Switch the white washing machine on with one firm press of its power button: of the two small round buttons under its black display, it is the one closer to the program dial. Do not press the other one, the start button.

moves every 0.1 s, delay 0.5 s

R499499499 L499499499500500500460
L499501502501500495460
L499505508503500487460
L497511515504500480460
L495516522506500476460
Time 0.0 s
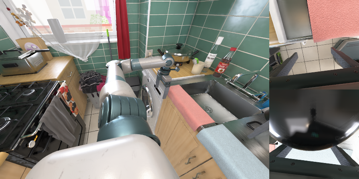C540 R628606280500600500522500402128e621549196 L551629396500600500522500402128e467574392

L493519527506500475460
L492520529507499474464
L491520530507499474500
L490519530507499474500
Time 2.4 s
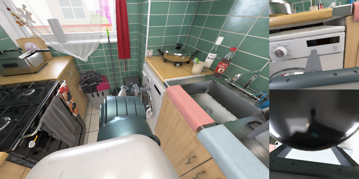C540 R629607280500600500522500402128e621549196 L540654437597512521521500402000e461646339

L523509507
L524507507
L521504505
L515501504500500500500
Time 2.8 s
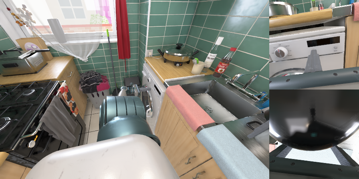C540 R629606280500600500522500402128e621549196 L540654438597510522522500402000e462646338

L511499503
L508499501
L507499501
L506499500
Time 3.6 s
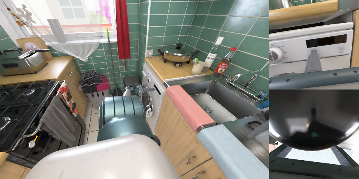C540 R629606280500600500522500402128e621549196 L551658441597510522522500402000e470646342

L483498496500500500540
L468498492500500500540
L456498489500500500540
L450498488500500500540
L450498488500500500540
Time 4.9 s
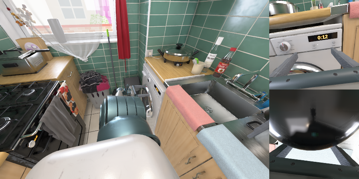C540 R629606280500600500522500402128e621549196 L530658436597511522522500402128e458646337

hold
hold
L499497498
hold
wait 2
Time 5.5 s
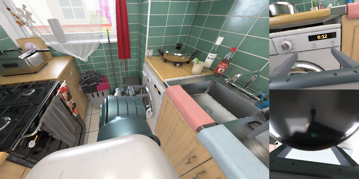C540 R629607280500600500522500402128e621550196 L528658436597511522522500402128e457646336

hold
hold
hold
hold
hold
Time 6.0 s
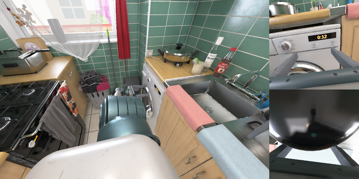C540 R629606280500600500522500402128e621550196 L528657436597511522522500402128e456646336

hold
hold
hold
hold
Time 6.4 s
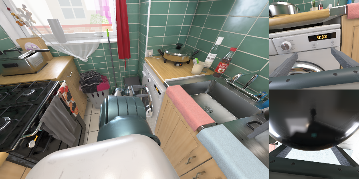C540 R629606280500600500522500402128e621550196 L528657436597511522522500402128e456646336

hold
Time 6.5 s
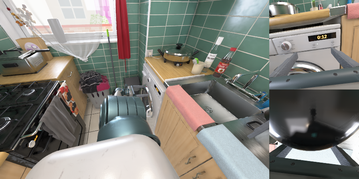C540 R629606280500600500522500402128e621550196 L528657436597511522522500402128e456646336

hold
hold
hold
hold
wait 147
done
